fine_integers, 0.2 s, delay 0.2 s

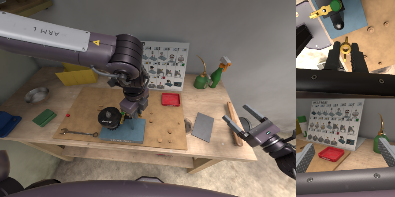R 414 -334 215, 86 51 0, 51 -86 0, 110. L 387 69 200, 0 0 -100, 89 -47 0, 18. Base. Camera 130 3 623, 63 5 -78, 8 -100 0
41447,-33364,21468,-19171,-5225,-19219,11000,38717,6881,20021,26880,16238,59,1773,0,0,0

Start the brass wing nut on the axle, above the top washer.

41432,-33368,21425,-19175,-5219,-19217,11000,39348,11914,21586,21189,23193,46,984,-11,1,-2
